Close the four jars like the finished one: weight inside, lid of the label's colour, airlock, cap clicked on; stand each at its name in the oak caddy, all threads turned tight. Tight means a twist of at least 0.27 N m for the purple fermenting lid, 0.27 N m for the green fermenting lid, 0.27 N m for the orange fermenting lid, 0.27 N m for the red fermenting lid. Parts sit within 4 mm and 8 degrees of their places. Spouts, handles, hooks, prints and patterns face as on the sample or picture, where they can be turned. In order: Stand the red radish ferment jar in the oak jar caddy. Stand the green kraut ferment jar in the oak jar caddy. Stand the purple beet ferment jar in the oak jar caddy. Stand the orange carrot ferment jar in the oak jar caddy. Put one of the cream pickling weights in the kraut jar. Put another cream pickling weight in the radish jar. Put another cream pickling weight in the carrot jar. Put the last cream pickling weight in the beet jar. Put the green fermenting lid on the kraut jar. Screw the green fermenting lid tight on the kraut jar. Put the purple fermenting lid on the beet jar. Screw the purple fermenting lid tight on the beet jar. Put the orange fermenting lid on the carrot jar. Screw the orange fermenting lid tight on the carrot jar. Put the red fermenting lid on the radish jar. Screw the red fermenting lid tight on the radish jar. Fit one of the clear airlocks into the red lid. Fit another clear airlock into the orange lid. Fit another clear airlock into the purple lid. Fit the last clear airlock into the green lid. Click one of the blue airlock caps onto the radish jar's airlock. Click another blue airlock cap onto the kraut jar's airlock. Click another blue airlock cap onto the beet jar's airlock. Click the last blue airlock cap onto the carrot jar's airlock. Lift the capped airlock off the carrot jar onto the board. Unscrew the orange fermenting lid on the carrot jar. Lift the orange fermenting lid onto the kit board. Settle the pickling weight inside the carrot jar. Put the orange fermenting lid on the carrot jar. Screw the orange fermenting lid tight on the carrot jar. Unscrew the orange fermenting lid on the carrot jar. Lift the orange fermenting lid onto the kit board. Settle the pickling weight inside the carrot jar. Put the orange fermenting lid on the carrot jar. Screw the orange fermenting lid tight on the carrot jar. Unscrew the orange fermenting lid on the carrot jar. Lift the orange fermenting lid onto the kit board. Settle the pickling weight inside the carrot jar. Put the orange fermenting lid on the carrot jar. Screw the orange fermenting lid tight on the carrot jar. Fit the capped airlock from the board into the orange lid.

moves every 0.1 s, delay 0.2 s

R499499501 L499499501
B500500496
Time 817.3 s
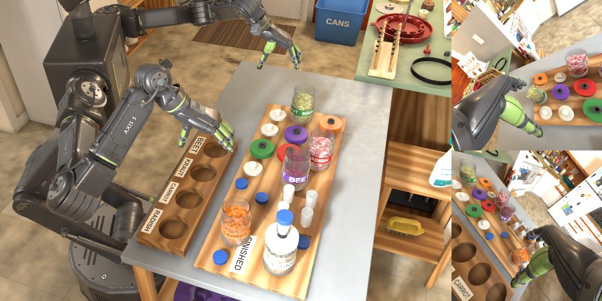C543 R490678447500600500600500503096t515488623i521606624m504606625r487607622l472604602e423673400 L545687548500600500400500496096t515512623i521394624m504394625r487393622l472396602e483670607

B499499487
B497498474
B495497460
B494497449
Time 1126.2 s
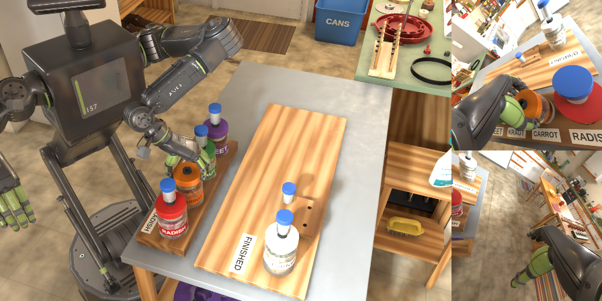C543 R391679400500600500565500424096t515488623i521606624m504606625r487607622l472604602e313674422 L477716455500600500400500492072t516496624i521411625m504408625r487411621l473413609e500639503

Lt498479499i499510500m500508500
Lt499470497i499515499m500510499r500505500
L500499501
L500497501t499471497m500511499l500501500
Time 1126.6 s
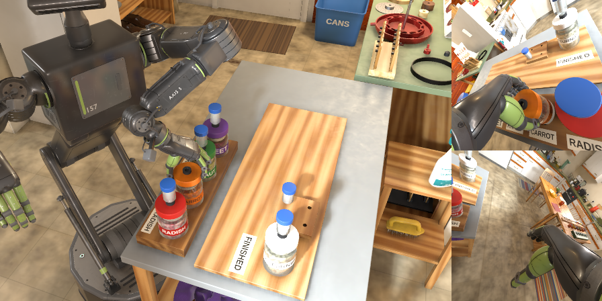C543 R391679400500600500565500424096t515488623i521606624m504606625r487607622l472604602e313674422 L477716455500600500402500482071t515496625i521411626m504408625r488411621l473413609e499640502

L500495501t499474498i499513500m500510500r501504500
L500494502t499476499i499511500m501509500
L500494502t498478499i500510500
Lt498479499m500508499r501503500
Lt499476498i499511500m500509499
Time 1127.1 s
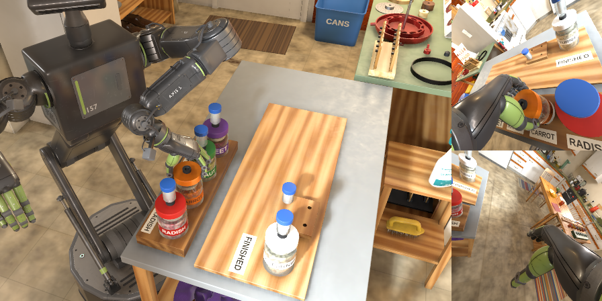C543 R391679400500600500565500424096t515488623i521606624m504606625r487607622l472604602e313674422 L477715455500600500402500482071t515496625i521411626m504408625r488411621l473414609e499639502

Lt499474498i499512500r500504500
hold
L500493502t499476499i499511500
L500481502
L506472504500501500500t499477499
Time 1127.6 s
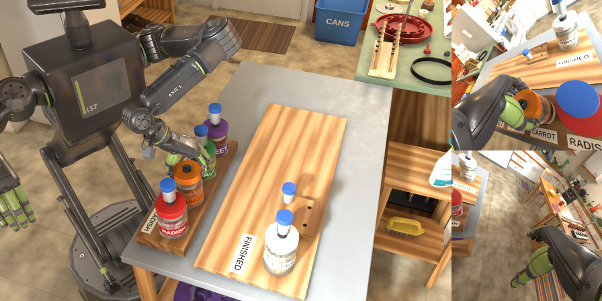C543 R391679400500600500565500424096t515488623i521606624m504606625r487607622l472604602e313674422 L477714455500600500402500482071t515496625i521411626m504408625r488411621l473414609e499639503

L516472508500502500500t500474498i499512500e507483520
L527482513500504500500t501472497i499513499m500510499e509479527
L536496516500505500500e514487530
L542507519500506500500e522500533
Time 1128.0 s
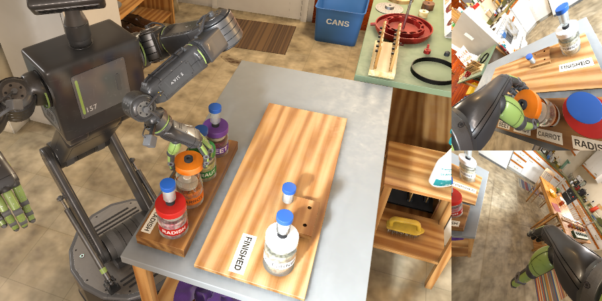C543 R391679400500600500565500424096t515488623i521606624m504606625r487607622l472604602e313674422 L481703457500600500401500484071t514496625i521412626m504408625r488411621l473414609e502631511

L548514521500506500500t501476498i500511500m501509499e527509537
L553516523500507500500t500480499i500509500m501508499r501503500e531517542
L553516524500508500500t500484500i500507501m500507500e529521545
L553516524500508499500t500486500i499506500m500506500e524520546
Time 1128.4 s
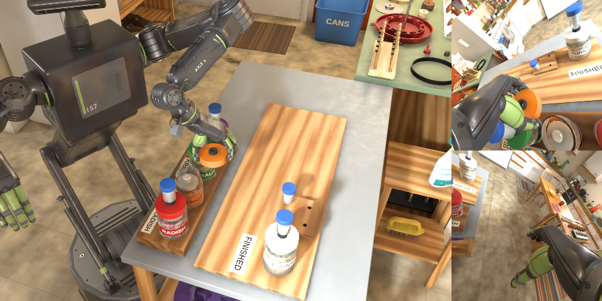C543 R391679400500600500565500424096t515488623i521606624m504606625r487607622l472604602e313674422 L498706463500600500400500492071t514496624i521412625m504408625r487411621l473414609e510632523

L553516524500507499500t500488500i499505500r500502500e518518545
L551519522500507500500t500483500i499507500
L548526521499507500500t500481500i499508500m500507500r501503500e514530540
L542534518499505499500e513538533
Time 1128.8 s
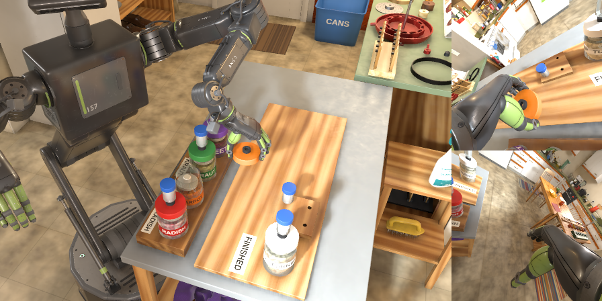C543 R391679400500600500565500424096t515488623i521606624m504606625r487607622l472604602e313674422 L521714473500600500400500504072t514497624i521411625m504408625r488411621l473414609e520641542

L531543514500504499500e509533519
L519543509t501478499i500510500m500508500e505525505
Re500499500 L508532503499501500500t501476498i500511500e504522502
L502520501m500509499e503519502
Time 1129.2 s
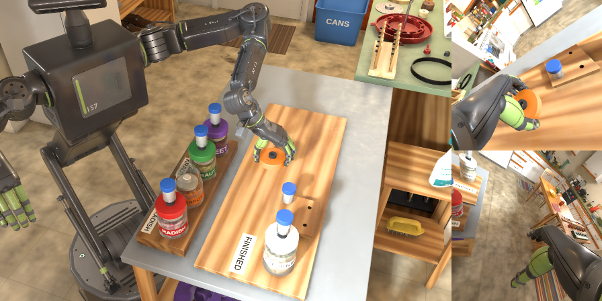C543 R391679400500600500565500424096t515488623i521606624m504606625r487607622l472604602e313674422 L539729481500600501401500513072t514496625i521411625m504408625r488411621l473414609e525655556

L500510501t500477499i499511500e501509498
L499504501t500480499i499510500m500508499r500503500e500502497
Lt500482499i499509500e500501499
L500499501t500483500i499508500m501507500
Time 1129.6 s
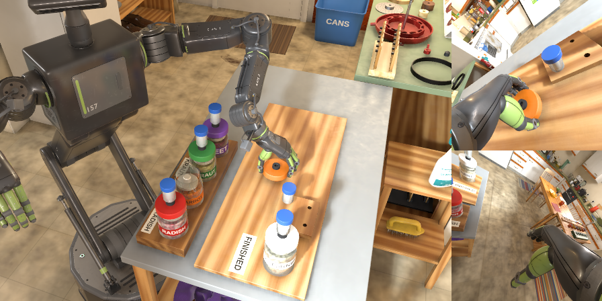C543 R391679400500600500565500424096t515488623i521606624m504606625r487607622l472604602e313674422 L541739482500600500401500514071t515496624i521411625m504408625r488411621l473414609e527662556

Lt500484500i499507500
Lt500485500m501506500
L499501501t500484500
L499504501t500482500m500507500
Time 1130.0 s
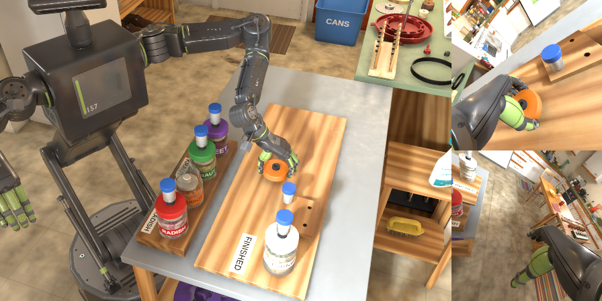C543 R391679400500600500565500424096t515488623i521606624m504606625r487607622l472604602e313674422 L541740482500600500401500514072t515497624i521411625m504408625r488411621l473414609e527662556

L500507501
L500509501
L499507501t500480499i500509500
Lt500478499i500510500m500508499
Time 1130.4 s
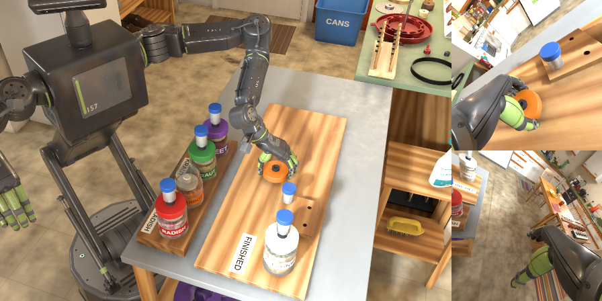C543 R391679400500600500565500424096t515488623i521606624m504606625r487607622l472604602e313674422 L541742482500600500401500514072t515496625i521411625m504408625r488411621l473414609e527663556

Lt500477499r501503500
Lt500479499
L500500501t500480499i499509500
Lt500489500i500505500m500504500r500502500
Lt500499500i500501500m500501500r499500500
Lt500502500i500498500m500498500r500498500l500498500
Lt500503500i500496500m500496500r500496500l500496500
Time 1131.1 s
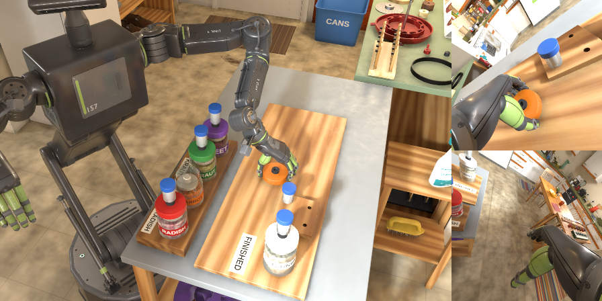C543 R391679400500600500565500424096t515488623i521606624m504606625r487607622l472604602e313674422 L541743482500600500401500514073t515497624i521411625m504408625r487411621l473414609e527664555

L500499501t500506500i500490500m500492500r500490500l500490497
Lt500506500i500492500m500491500r500492500l500490496
Lt500504500m500493500
Lm500498500
L500495501m500501500
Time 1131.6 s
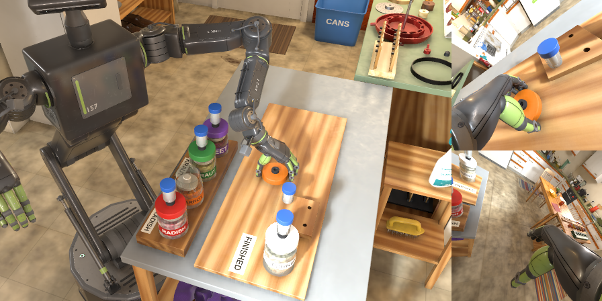C543 R391679400500600500565500424096t515488623i521606624m504606625r487607622l472604602e313674422 L541743482500600500401500514087t515504624i521402625m504401625r487402621l472404607e527664555

L500487501m500502500
L499481501m500503500
L499480501
L500482501
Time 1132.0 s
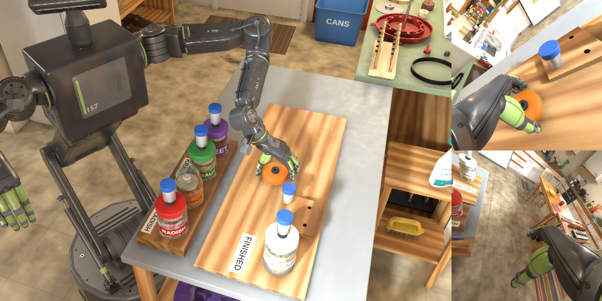C543 R391679400500600500565500424096t515488623i521606624m504606625r487607622l472604602e313674422 L541740482500600500401500514090t515505624i521401625m504400625r488401621l473403606e527662556

L500482501e499491503
L500484501e499492502
Le499495500
hold
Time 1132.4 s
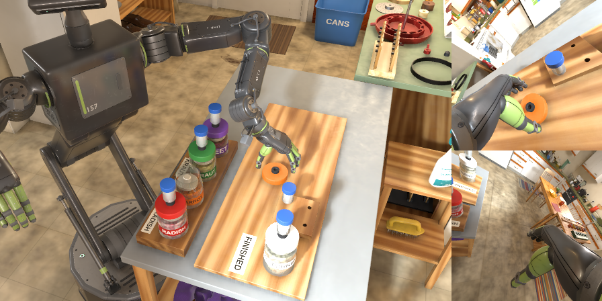C543 R391679400500600500565500424096t515488623i521606624m504606625r487607622l472604602e313674422 L541734482500600500401500514089t515505624i521401625m504401625r488401621l473403606e526660558

L499499501
hold
Lm500501500
L500499501t500501500i498498500m500514498r500506501l499499500
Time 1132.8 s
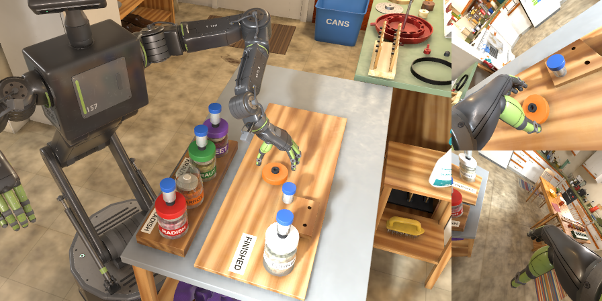C543 R391679400500600500565500424096t515488623i521606624m504606625r487607622l472604602e313674422 L541732482500600500401500514089t515505624i521401625m504401625r488401621l473403606e526659558

Lt500504499i496496499m500536487r500532494l501515504
Lt500506499i495494499m502549465r501554473l505545495
Lt500506499m502536458r502546453l507557470
Li498497499m502517466r501524458l504537452
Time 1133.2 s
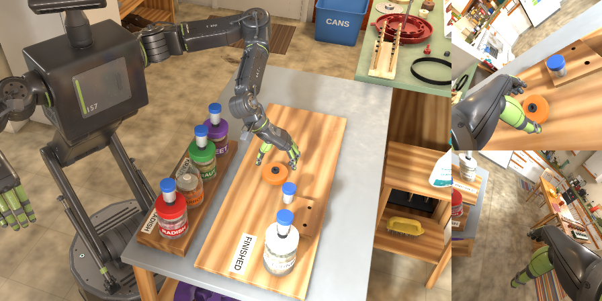C543 R391679400500600500565500424096t515488623i521606624m504606625r487607622l472604602e313674422 L541731482500600500401500514082t515506624i519399625m504419621r487413621l473407608e526659558

Lt501501500r501506473l501511461
Lm500502493r501501493l499499482
Lr500500498l501501497
Lm500500499r500500498l501500498
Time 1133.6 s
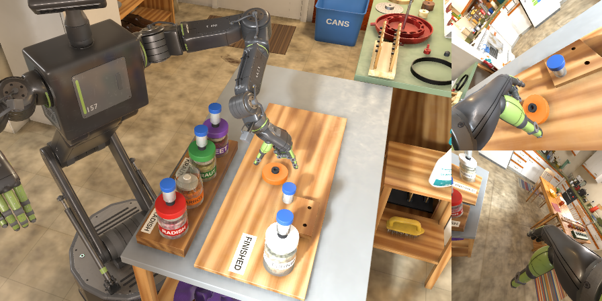C543 R391679400500600500565500424096t515488623i521606624m504606625r487607622l472604602e313674422 L541731482500600500401500514072t515512623i516394624m506456577r490460571l478462565e526659558

L500493501t500489501i500517502r500500496
L500480501i500518502
L498465500t500487501i500515501
L494453499500502500500t500488500i500511500
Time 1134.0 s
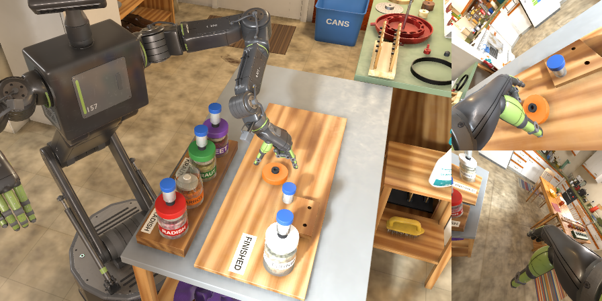C543 R391679400500600500565500424096t515488623i521606624m504606625r487607622l472604602e313674422 L541731482500600500401500514067t515509624i515399625m506457574r490460567l479461560e526658558

L488447497501504500500t500488500i500511500e495478504
L479446494501507499500t500488500i500511500e494476500
L470452490500510499500t500489500i500512500e494477496
L462462487500512500500t500490500i500505500
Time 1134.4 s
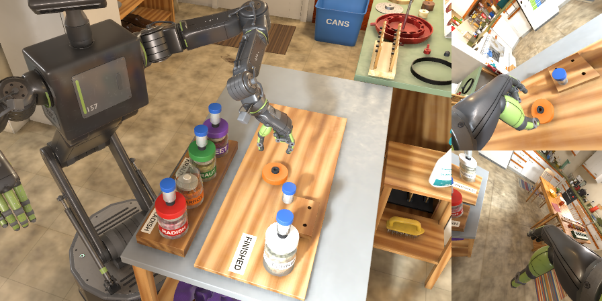C543 R391679400500600500565500424096t515488623i521606624m504606625r487607622l472604602e313674422 L538713481500600500401500516040t515493625i515419626m506456575r490460566l479461559e525652561

L457471485500514501500t500491500i500506500
L453480484500515501500t500499500i500506499
L451485483500516500500t501485496i502521494m500500498r500499498l500500499e493484479
L451487482500516500500t500497499i500504499m500500499r500499500l500500501e492483477
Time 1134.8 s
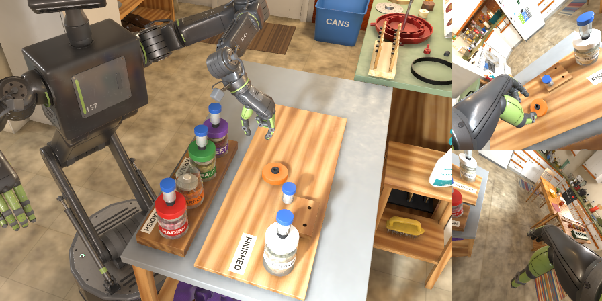C543 R391679400500600500565500424096t515488623i521606624m504606625r487607622l472604602e313673422 L523696475500600500406500533023t515480625i516428626m506456574r490460566l479461559e522643557

L451488482500516500500t501482496i502513496m500500498r500500499l500500499e491485475
L450490482500516501500t499504502i498489503m500500501r500500501l500500501e491487473
L450496483500516501500e490489471
L453507484500516500500e491494469
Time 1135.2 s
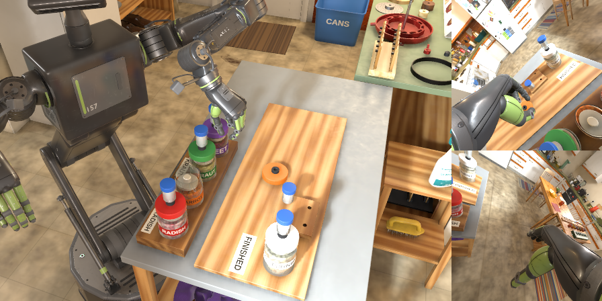C543 R391679400500600500565500424096t515488623i521606624m504606625r487607622l472604602e313674422 L499689466501600500418501557002t516467622i517443622m506456573r490460565l479461559e518635544

L460523486500514500500e494502469
L472537490500509501500i500499500e498512472
L483540495500505501500e501516477
L493532499499503501500e501515485
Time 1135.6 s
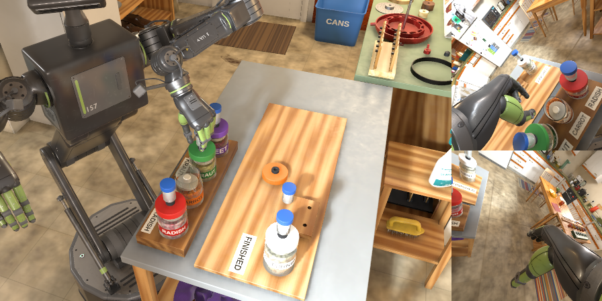C543 R391679400500600500565500424096t515488623i521606624m504606625r487607622l472604602e313674422 L482693459501600500431500572016t515475625i515432625m506456574r490460566l478461560e515634534

L498519501
L500510502
L500504501
L500501501
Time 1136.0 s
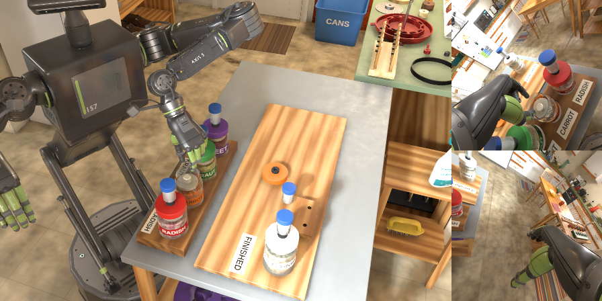C543 R391679400500600500565500424096t515488623i521606624m504606625r487607622l472604602e313674422 L477707458500600500435500576017t515476625i515432625m506456574r490460566l478461560e516640527

hold
hold
hold
L499506501
L498513500
